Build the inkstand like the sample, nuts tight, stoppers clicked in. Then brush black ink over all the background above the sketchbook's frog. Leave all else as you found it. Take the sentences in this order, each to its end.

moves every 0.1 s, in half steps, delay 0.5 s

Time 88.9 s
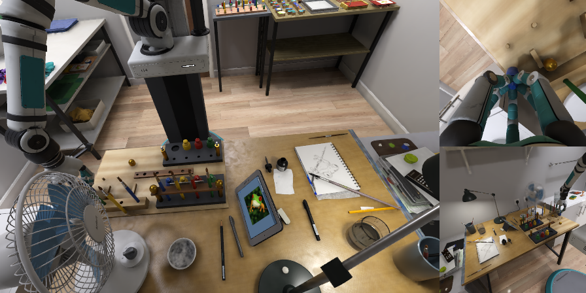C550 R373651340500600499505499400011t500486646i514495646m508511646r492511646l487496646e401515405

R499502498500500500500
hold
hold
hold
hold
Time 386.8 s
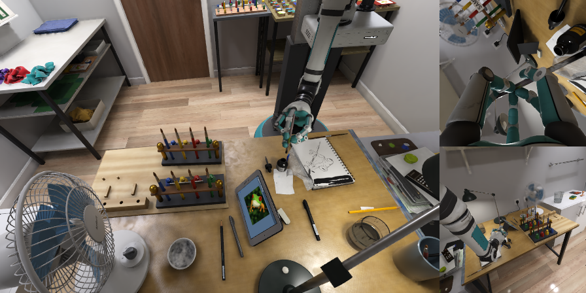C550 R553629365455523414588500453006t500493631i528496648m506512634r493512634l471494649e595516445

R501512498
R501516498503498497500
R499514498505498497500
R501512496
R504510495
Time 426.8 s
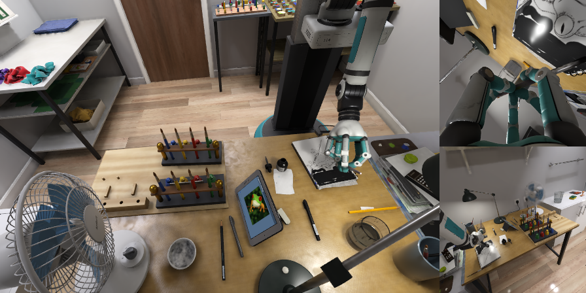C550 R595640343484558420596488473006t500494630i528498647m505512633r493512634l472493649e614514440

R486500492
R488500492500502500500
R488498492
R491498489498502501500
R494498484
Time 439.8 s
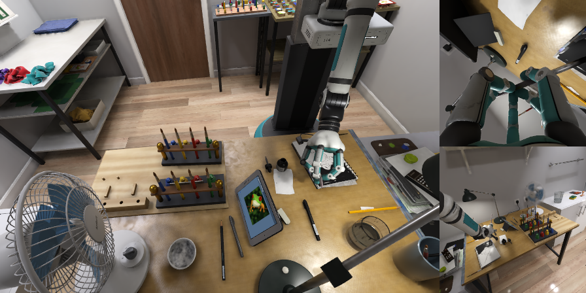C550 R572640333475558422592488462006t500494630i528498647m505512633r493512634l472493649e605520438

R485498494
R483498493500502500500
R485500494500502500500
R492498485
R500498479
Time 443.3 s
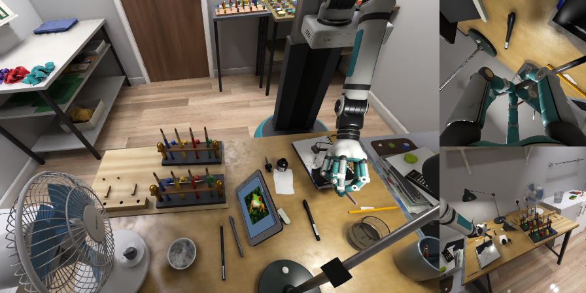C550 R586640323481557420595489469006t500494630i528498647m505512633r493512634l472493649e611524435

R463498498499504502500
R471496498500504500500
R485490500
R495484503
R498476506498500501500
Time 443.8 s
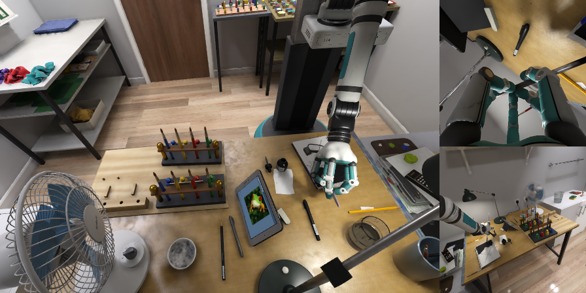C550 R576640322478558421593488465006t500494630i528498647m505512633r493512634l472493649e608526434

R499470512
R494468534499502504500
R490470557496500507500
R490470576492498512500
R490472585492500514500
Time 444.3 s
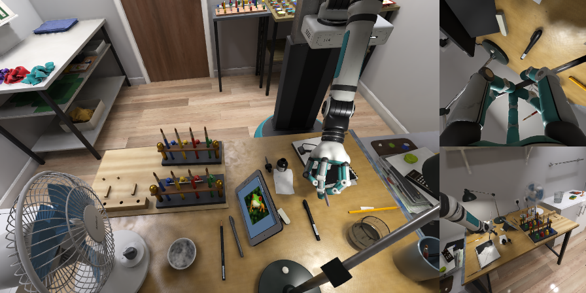C550 R571638321476558422592489464006t500494630i528498647m505512633r493512634l472493649e605526435

R489476580494500515500
R491480568495500511500
R492486548496500507500
R493490531
R497494516499502502500
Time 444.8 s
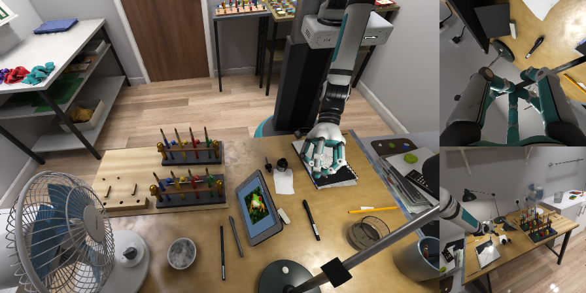C550 R569630335472552419593494464006t500494630i528498647m505512633r493512634l472493649e605516441

R500498506
hold
hold
R505496497503496503500
R511494491509492505500
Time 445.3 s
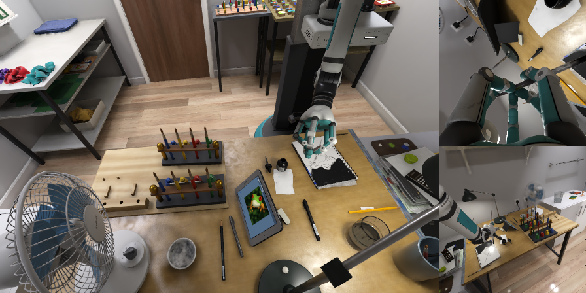C550 R567626349468547418593499464006t500494630i528498647m505512633r493512634l472493649e604508448

R519492485512488508500
R525494480518486511500
R529498479521482512500
R531498478523480513500
R531502480525480514500
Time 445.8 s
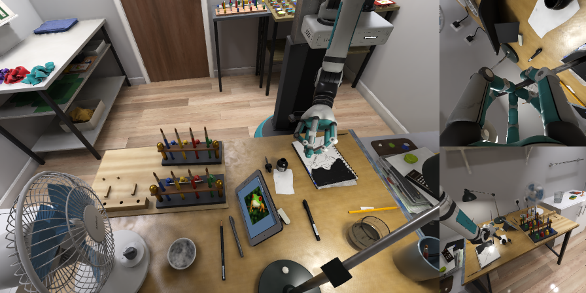C550 R568626349469548418594502465006t500494630i528498647m505512633r493512634l472493649e605508448

R533504480526478512500
R532506482524476511500
R531508486524476511500
R532512489524476511500
R534514491524476511500
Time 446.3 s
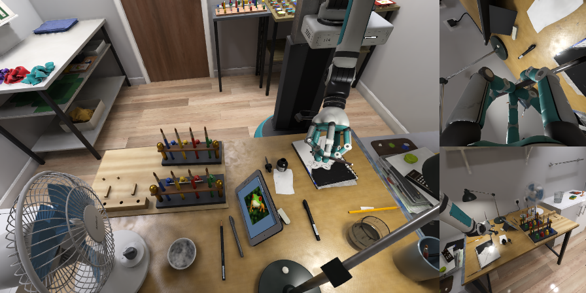C550 R575626343475560424597518483006t500494630i528498647m505512633r493512634l472493649e608506448

R535514494526476512500
R535512495526474512500
R534514499524474509500
R534516504523474507500
R534514506523472507500
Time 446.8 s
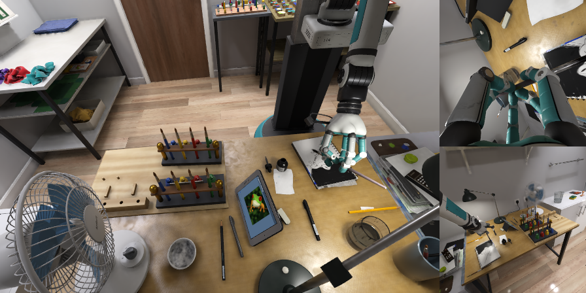C550 R585629338484575436595530511006t500494630i528498647m505512633r493512634l472493649e611507446

R531514509525472507500
R530514513525472507500
R529512515524470505500
R529508517524470505500
R527506520522472502500
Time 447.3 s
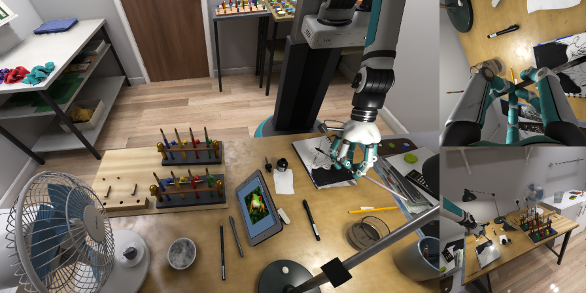C550 R594634338490587452585532541006t500494630i528498647m505512633r493512634l472493649e615510443

R527504522521472500500
R524500524521470498500
R524496526522470496500
R523494528520472495500
R518494524518474501500
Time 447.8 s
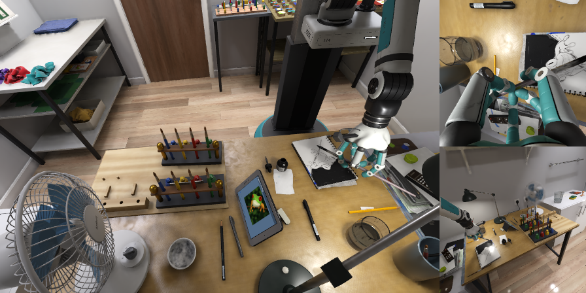C550 R603638342496596471568524570006t500494630i528498647m505512633r493512634l472493649e617514439

R514498523517478505500
R511498518513484506500
R509498513508490502500
R502498507504494501500
hold
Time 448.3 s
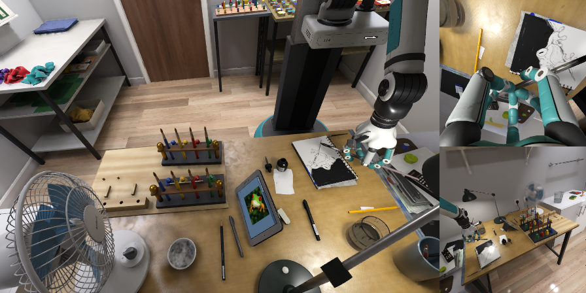C550 R610638349503600491546507589006t500494630i528498647m505512633r493512634l472493649e619516438

hold
R499498502
Ri509497500l489497501
Ri513496502l484495503
Ri518495504l482495503
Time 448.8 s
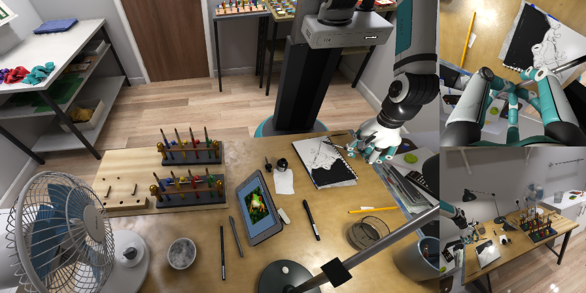C550 R612638353500600500535500594006t500494630i528498647m505512633r493512634l472493649e621517437

Ri518496503l482495502
Rt500502499i518495502l482494501
Rt500503498i518495501l482494500
Ri518494499l482494499
Ri518494498l482494497
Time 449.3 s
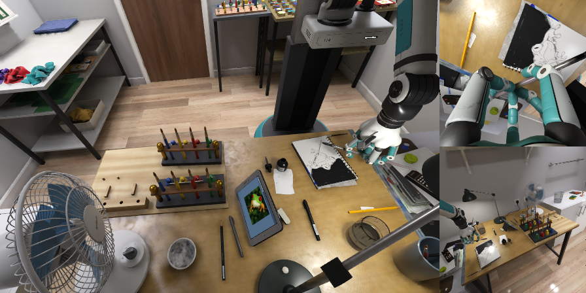C550 R613638353500600500535500594006t500492631i536494648m506511633r493511634l462489651e621518437

Ri518494497l482494496
Ri518494496l482494495
Ri518494495l482494494
hold
hold
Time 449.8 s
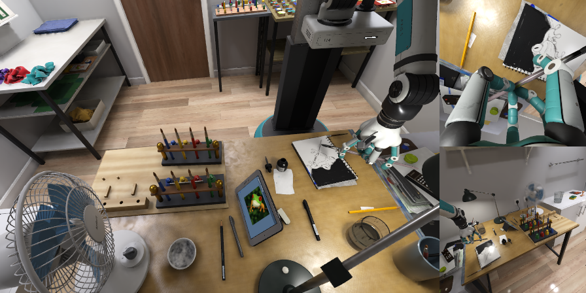C550 R613638353500600500535500594006t500492631i563487651m506510633r493511634l436481652e621518437

R492510498496502501500
R487520494491504502500
R487522494489504501500
R489518495487504501500
R489518495487504501500
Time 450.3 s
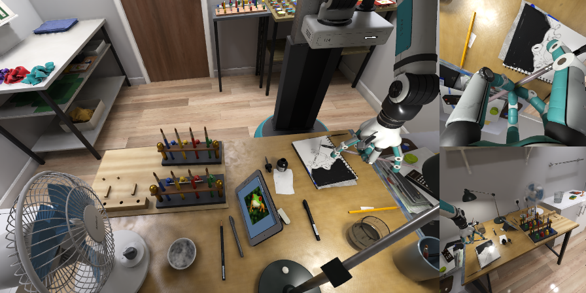C550 R613638353500600500535500594007t500491632i587478645m506511634r493511634l411473645e621518437

R487520494485504500500
R483528493483506501500
R480532490479508502500
R482530491483506501500
R485522494489504501500
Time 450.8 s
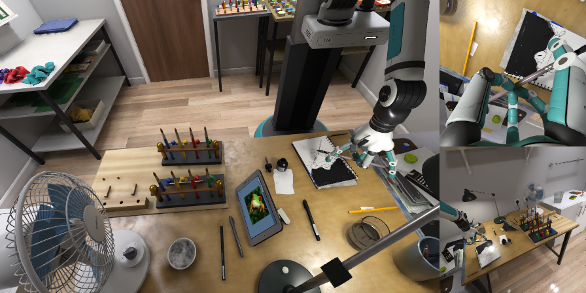C550 R610644350499600491538509592007t500491632i589478645m506511634r493511634l410473645e620518436

R492512498494502500500
R498502501
hold
hold
Ri505492497l492495495
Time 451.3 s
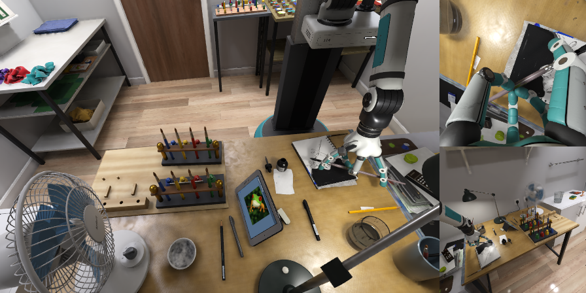C550 R605652347497597476543523588007t500491632i589478645m506511634r493511634l410473645e618520435

Ri515489491l487494491
Ri515490491l487494491
Ri515493489l487495491
Ri511495491
hold
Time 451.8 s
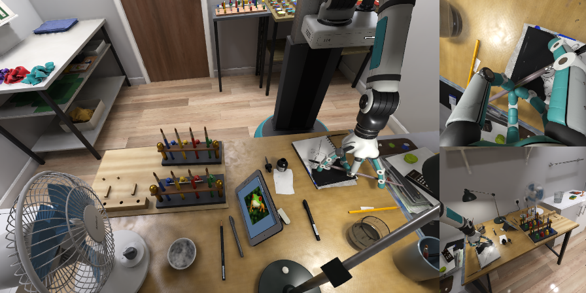C550 R605653347497597475543524587007t500491632i589478645m506511634r493511634l410473645e617521435

hold
hold
hold
R499508502500498500500
R501518502499496502500
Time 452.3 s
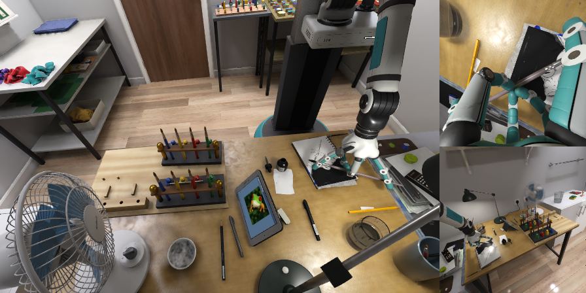C550 R605653347497597475543524587007t500491632i608465632m506511634r493511634l392465633e617521435

R501524502501494502500
R501524502501492502500
R501522502
R499516502500498500500
R499512502500498500500
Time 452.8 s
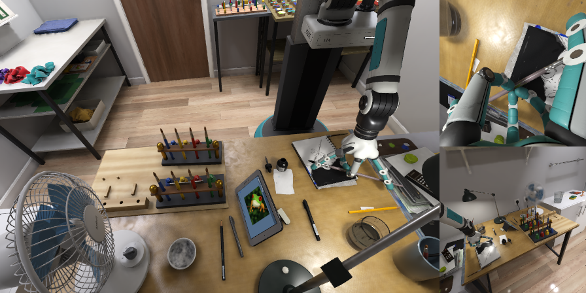C550 R605654347497597475542524587007t500491632i610464630m506511634r493511634l392465632e617521435

R499510502
hold
hold
hold
hold
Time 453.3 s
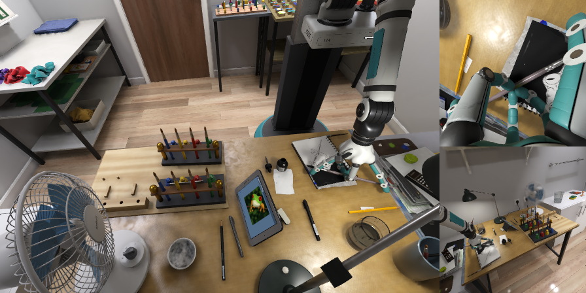C550 R605661347497597475538524589007t500491632i610464630m506511634r493511634l392465632e617525432

Rt500502498i501500500m499498498r501498498
Rt500499500i500499500m500499500r500499500
Ri499500500m500501500r500501500
Rt500499500m501501500r499501500
Rt500499500r499502500
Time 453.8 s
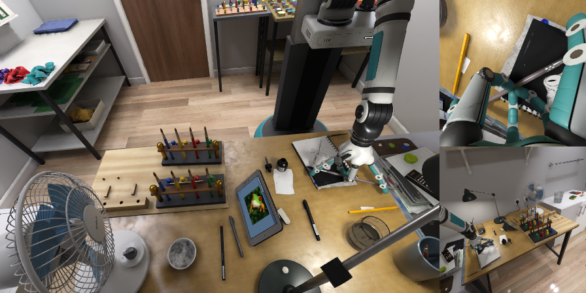C550 R605662347497597475538524590007t500491632i610464630m506511634r493511634l392465632e617527432

Rt500496500i502500499m502502499r499502499l499500499
Rt500494500i504499498m503503499r498503499l497499498
Ri501500500r498502499l497499498
Ri500500501m502501500r499501499l497499498
Ri501500499
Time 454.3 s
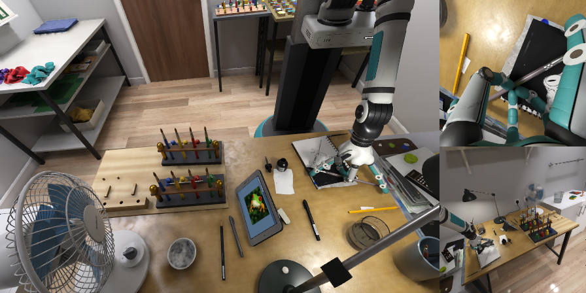C550 R605662347497597475538524589009t500490632i608464632m507511634r492512634l392465632e617526432

Ri502500499
hold
Ri501500499
hold
hold
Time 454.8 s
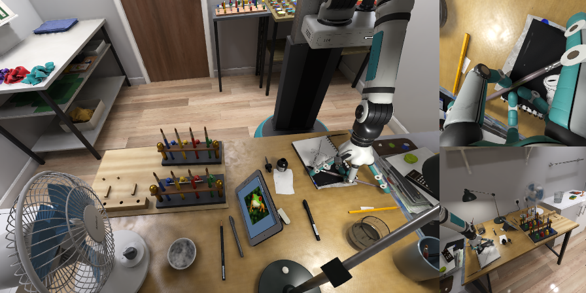C550 R605662347497597475538524589018t500484632i611464631m510514633r490514633l388463630e617526432

R499486502501502498500
R499470502502506499500
R498456501507510498500
R499450504512512495500
R496444513514516496500
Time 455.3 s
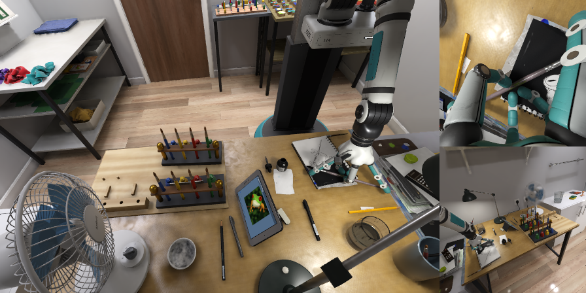C550 R605662347497597475538524589018t500484632i612464629m510514633r490514632l387463629e617526432

R495446526514518496500
R494460529510514495500
R493474525
R496486513502502499500
hold
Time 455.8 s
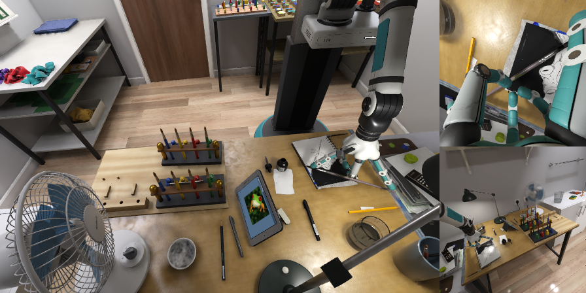C550 R605652348498598482546517587018t500484632i612464629m510514633r490514632l387463629e617522434

hold
hold
R497500512t500498500m501501500r499501500
R493500523502500501500t500494500m503504500r497504500
R489500537504502501500t500491500m505507500r495506500
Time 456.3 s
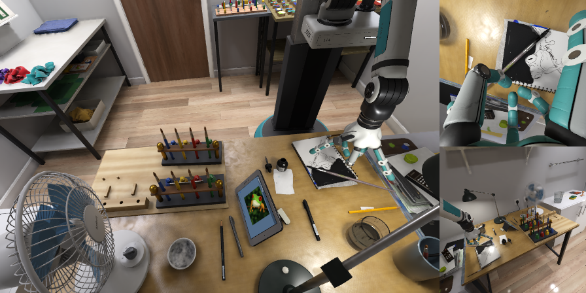C550 R604644353499599488553511584018t500484632i612464629m510514633r490514632l387463629e617516438

R488502549506502500500t500489500m506509500r494508500
R487500561510502501500t500489501m507510501r493509501
R484502570512502501500t500489505m507510505r493510505
R483504574514502502500t500490508m507510509r493510509
R480504575516504503500t500489511m505507509r493509511
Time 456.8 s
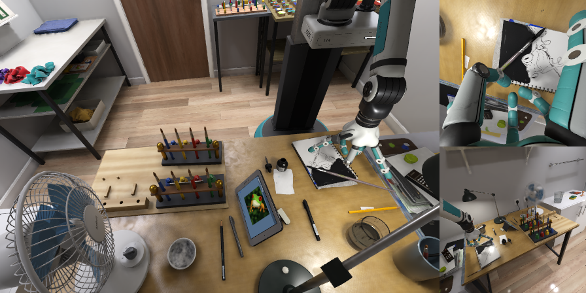C550 R603644356499599489553510584023t500480632i612464629m512516633r489516632l387463629e617515439

R481502574516504503500t500489509m507509509r494508508
R483502574516502501500t500491506m506507506r494507506
R482502576516504501500
R482504576516504503500
R483504574514502502500
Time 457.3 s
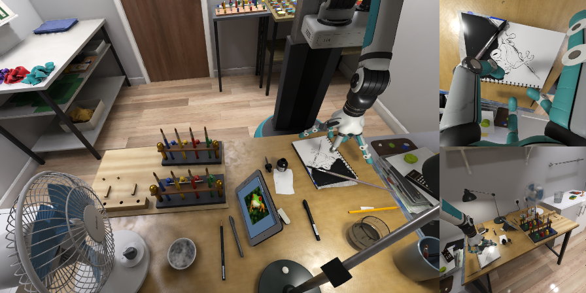C550 R599646375497600500555502583058t500463639i612464629m522530639r478530639l387463629e615509443

R482504568512502501500m500501500r500501500
R485510558508502500500
R489516547
R493522531502500501500
R497530518
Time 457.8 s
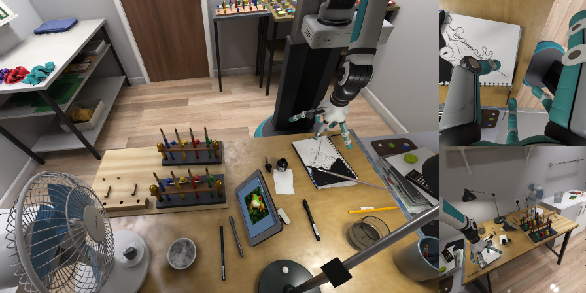C550 R594647396496599515558490581079t500452647i612464629m528538647r472538647l387463629e612505448

R498534508502500501500
R499534504
R500526500
R501518498
R500514500
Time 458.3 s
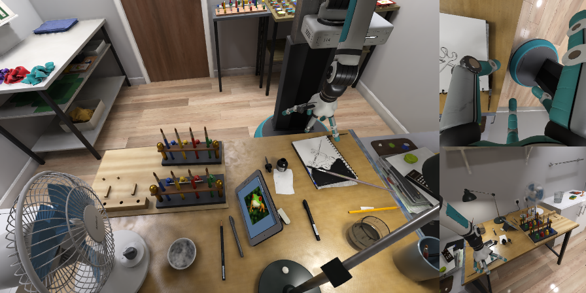C550 R591651408496598520559486580080t500452647i612464629m528539647r472539647l387463629e610504450

R499514502
R499512502
hold
hold
Rl504500503
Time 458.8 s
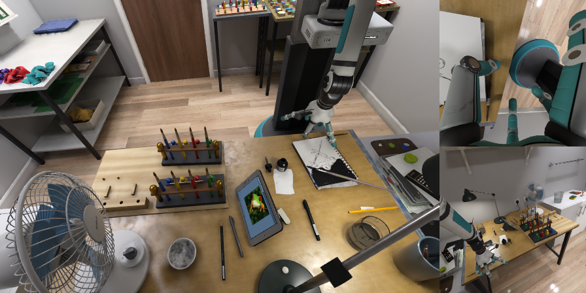C550 R591659408496598520559486580080t500452647i612464629m528539647r472539647l386463628e608509445

Rl505499504
R502502501
R502494501
R502492501504504501500l506500505
R502494499499510498500l506500505
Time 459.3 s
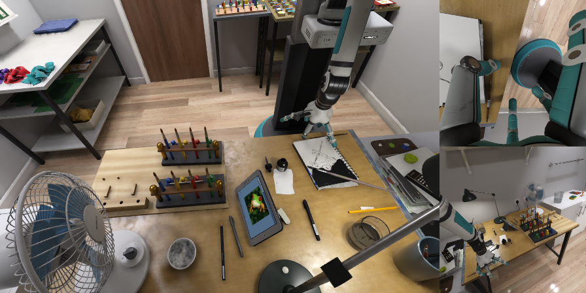C550 R590660408497598518559487580080t500452647i612464629m528539647r472539647l384463626e607510445

R503498497493514494500
R503500497491520489500l500501500
R501502498489522487500l497501498
R501502498489518488500
R501502496490514491500
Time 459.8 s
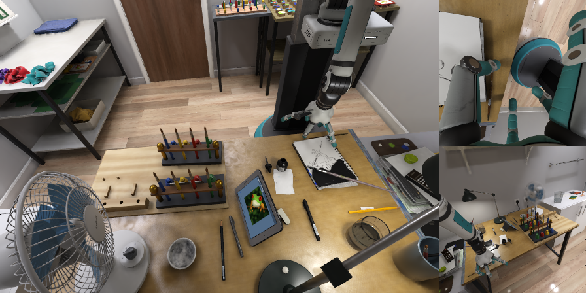C550 R591659408498598518560486579080t500452647i612464629m528539647r472539647l388463629e608509445

R502504492495508494500
R503504490499504498500
R503502488
R501498488
R501498488
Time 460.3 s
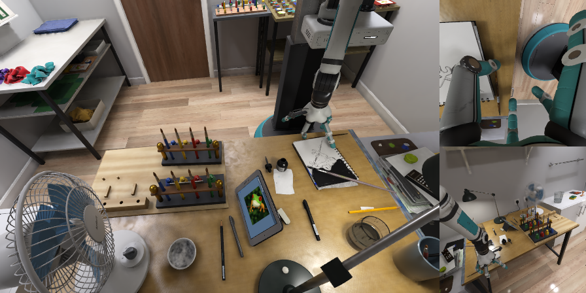C550 R592660406510599508572487568080t500452647i612464629m528539647r472539647l387463629e604509447

R502498486
R502498486
R502500486
R502500486t500499500
R502498486
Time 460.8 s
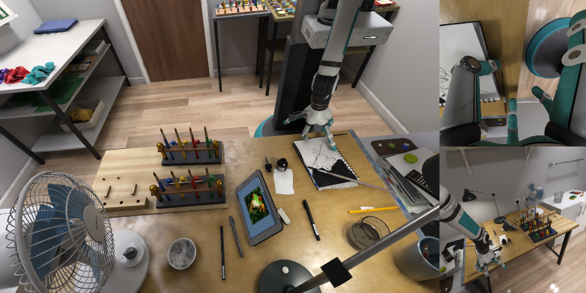C550 R593661403513599507573486566080t500452647i612463629m528539647r472539647l387463629e603510446

R500498485
R499498489
hold
R500498500
hold
